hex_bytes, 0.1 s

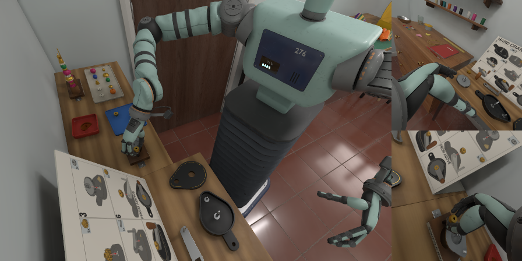R -156 541 374, 0 100 2, -56 1 -83, 24, tips 12 21 104, 21 57 105, 6 57 105. L 342 447 142, -88 45 12, 4 -19 98, 81, tips 13 10 103, 18 -89 104, 3 -89 105. Base. Camera 601, 6 76 65, 100 -8 0

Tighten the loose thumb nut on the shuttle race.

8008008008027EA582B01800800800800800800800800800800800800800800800000800800800800800800800800800800800800
